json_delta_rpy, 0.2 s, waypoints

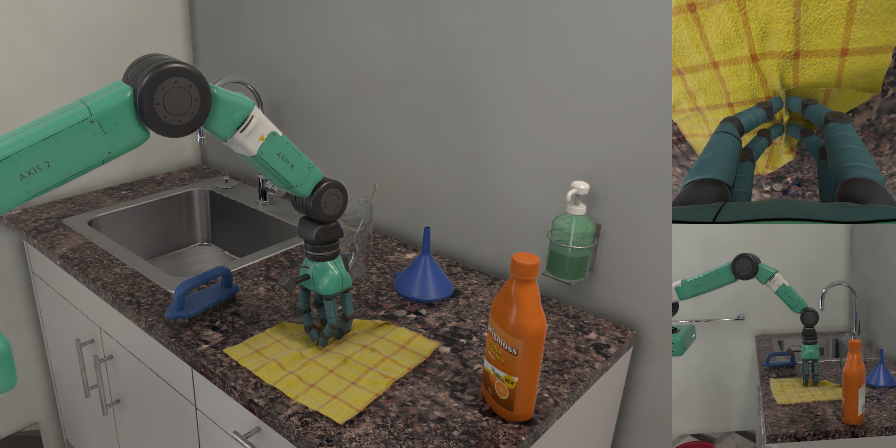R 645 -138 18, 0 -9 -100, 0 100 -9, 1, tips 18 -7 147, 18 10 147, -18 10 148, -18 -7 148. Camera 8 -855 636, 62 68 -39, 74 -67 1

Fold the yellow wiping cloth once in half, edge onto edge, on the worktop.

{"arm": {"position": {"x": -0.8, "y": 0.8, "z": 5.0}, "rotation": {"roll": 0.7, "pitch": 0.0, "yaw": -0.5}, "grip": 0.00, "thumb": {"thumb_x": 0.0, "thumb_y": 7.0, "thumb_z": -1.0}, "index": {"index_x": 0.0, "index_y": -7.0, "index_z": -1.0}, "middle": {"middle_x": 0.0, "middle_y": -8.0, "middle_z": -1.0}, "ring": {"ring_x": 0.0, "ring_y": 6.8, "ring_z": -1.6}}}
